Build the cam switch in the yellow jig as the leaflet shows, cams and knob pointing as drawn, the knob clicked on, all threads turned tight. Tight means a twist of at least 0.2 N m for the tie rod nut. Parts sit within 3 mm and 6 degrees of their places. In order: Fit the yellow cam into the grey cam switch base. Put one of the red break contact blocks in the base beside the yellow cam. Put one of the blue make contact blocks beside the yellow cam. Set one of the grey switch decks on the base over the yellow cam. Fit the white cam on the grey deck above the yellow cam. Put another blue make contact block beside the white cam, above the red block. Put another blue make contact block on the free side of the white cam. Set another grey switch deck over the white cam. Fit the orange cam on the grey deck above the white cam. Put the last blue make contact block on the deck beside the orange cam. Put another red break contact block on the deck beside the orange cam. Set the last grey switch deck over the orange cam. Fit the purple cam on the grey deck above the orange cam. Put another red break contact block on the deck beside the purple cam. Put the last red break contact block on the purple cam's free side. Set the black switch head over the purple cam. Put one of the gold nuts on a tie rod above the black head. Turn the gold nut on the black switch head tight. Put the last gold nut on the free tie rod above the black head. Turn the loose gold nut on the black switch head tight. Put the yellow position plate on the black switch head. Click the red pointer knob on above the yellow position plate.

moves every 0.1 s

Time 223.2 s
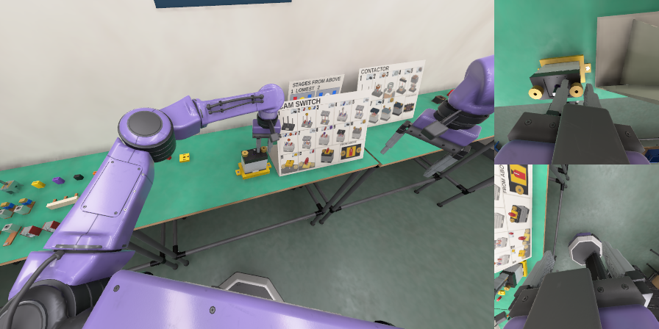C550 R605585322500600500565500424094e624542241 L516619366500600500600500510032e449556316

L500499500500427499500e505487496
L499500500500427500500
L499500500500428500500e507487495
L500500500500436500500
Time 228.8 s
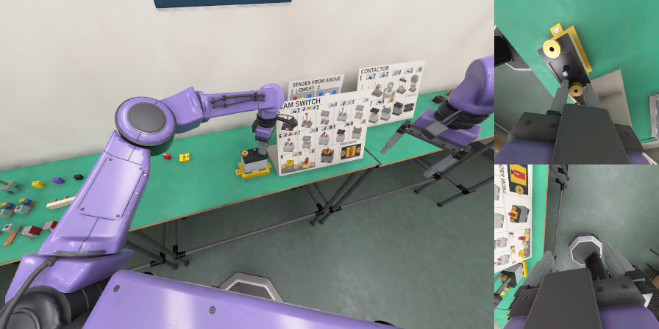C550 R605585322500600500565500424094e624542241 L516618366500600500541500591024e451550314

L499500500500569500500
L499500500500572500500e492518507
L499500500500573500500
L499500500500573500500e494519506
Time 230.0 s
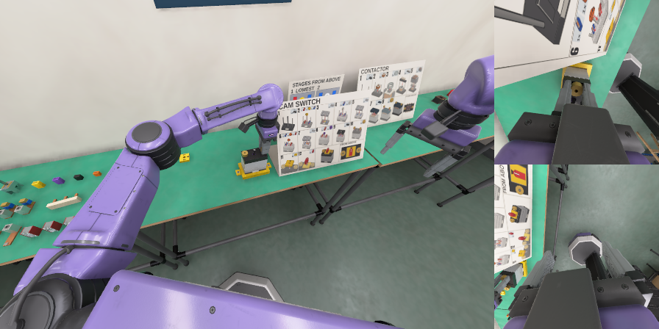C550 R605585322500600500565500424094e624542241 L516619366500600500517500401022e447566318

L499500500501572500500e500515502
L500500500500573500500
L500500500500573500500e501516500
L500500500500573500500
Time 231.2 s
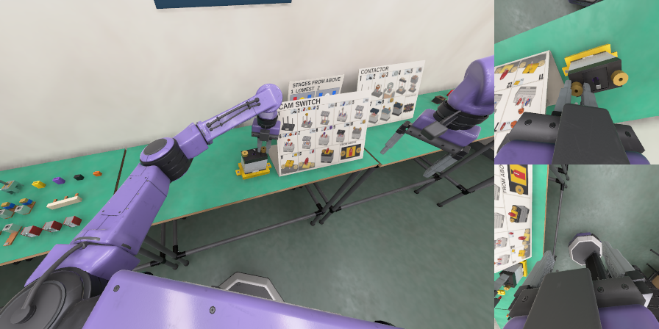C550 R605585322500600500565500424094e624542241 L516619366500600500402500520022e449577318

L500500500501476500510
L500500500501452500500e496490501
L500500500500434500500
L500500500500428500500e496487499
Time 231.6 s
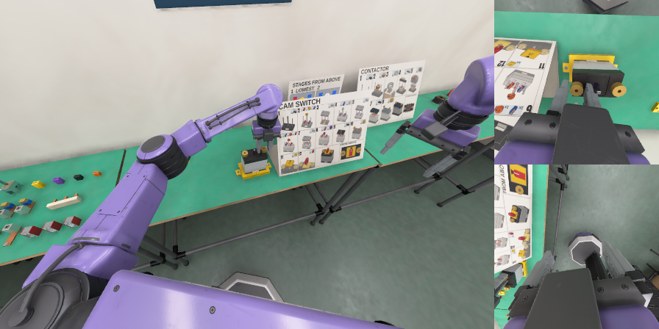C550 R605585322500600500565500424094e624542241 L516619366500600500403500477032e448574318

L499500500500427500500
L499500500500427500500e499487500
L500500500500428500500
L500500500500428499500e499488500
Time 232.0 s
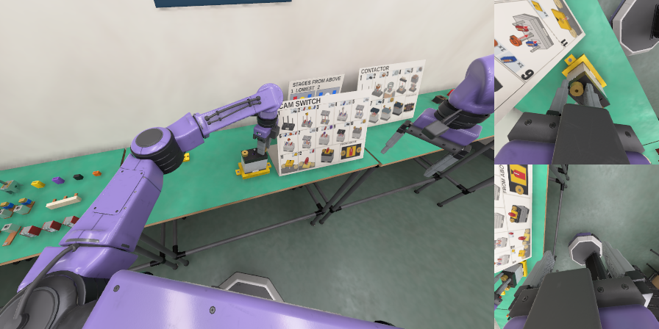C550 R605584322500600500565500424094e624542241 L516618366500600500454500411032e447569318

L500500500500428499500
L500500500500428499500e499488499
L500499500500428500500
L500500499499427500500
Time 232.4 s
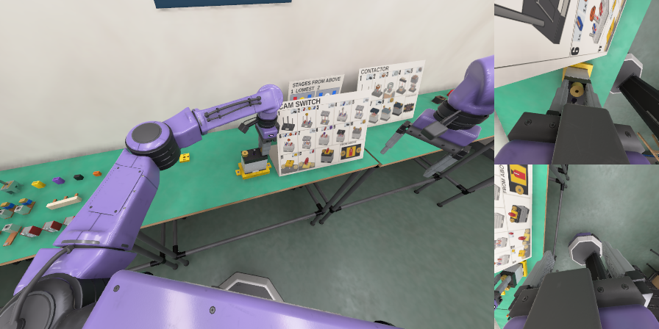C550 R605585322500600500565500424094e624542241 L516619366500600501537500407032e447565318

L500499500500427500500e502484497
L500500500500427500500
L500499500500428500500e503488497
L499500500500428499500
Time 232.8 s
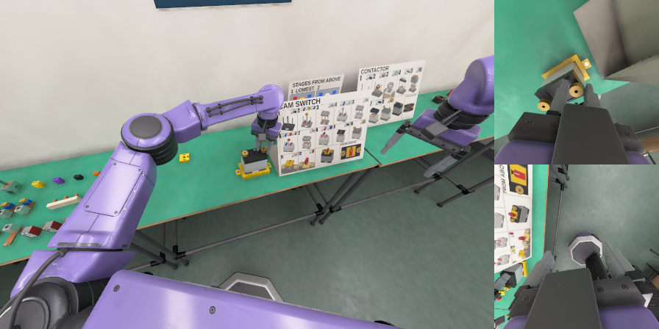C550 R605585322500600500565500424094e624542241 L516619366500600500591501458032e448559317

L499499500500428499500
L500500500500428499500e504485496
L500499499500428500500
L500500499500428500500e506487495
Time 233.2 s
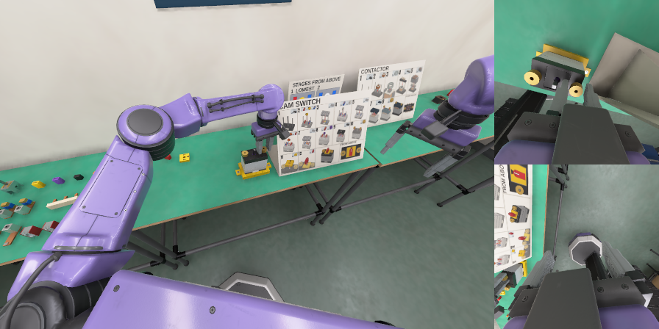C550 R605585322500600500565500424094e624542241 L516619366500600500587500550032e450554315

L500499500500427500500
L500500500500435499500
L499499500500475500500e502496499
L499500500500521500468
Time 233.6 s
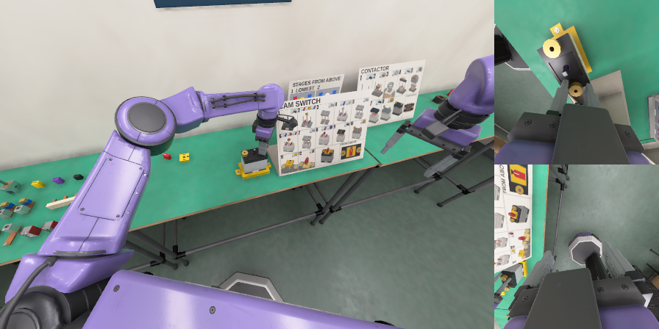C550 R605585322500600500565500424094e624542241 L516618366500600500534500594032e452549313

L500500500500556500500
L500501501500569500500e493516506
L500501500500572500500
L500501500500572500500e493518506
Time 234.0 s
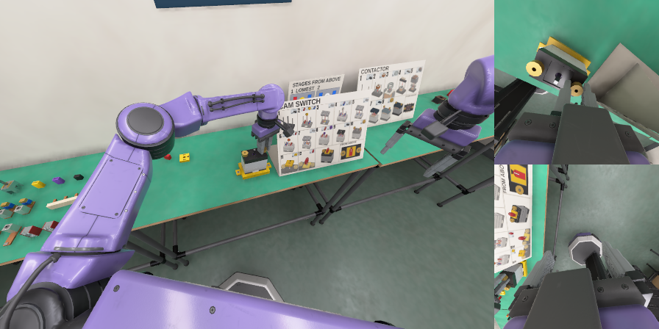C550 R605585322500600500565500424094e624542241 L516619366500600500580500560024e450554315

L500501500500573500500
L500501500500573500500e495517505
L500501500500573500500
L500501500500572500500e497518504
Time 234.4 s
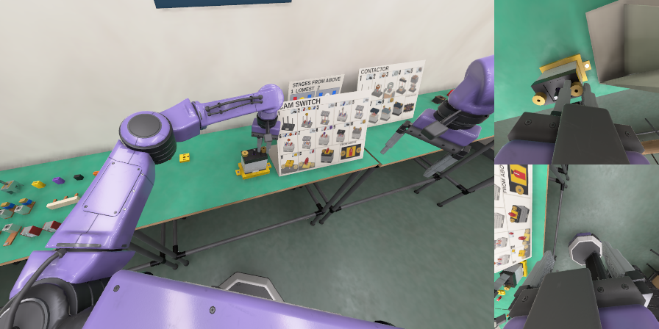C550 R605585322500600500565500424094e624542241 L516619366500600500595500468024e448559317

L500501500500572501500
L500501500500572501500e498518502
L500501500500573501500
L500501500500573500500e500515502
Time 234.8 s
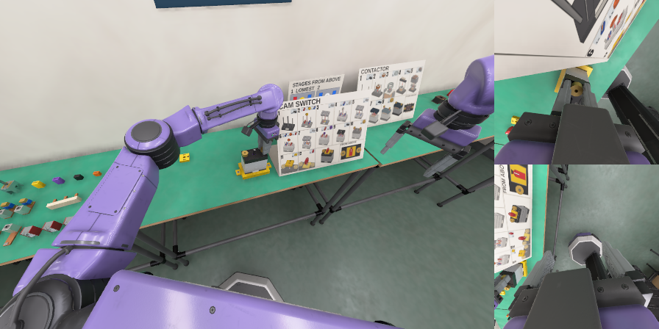C550 R605585322500600500565500424094e624542241 L516619366500600500547500412024e447565318

L500501500500573500500e499516501
L500501500500572500500
L500501500500572500500e501516501
L500501500500572500500
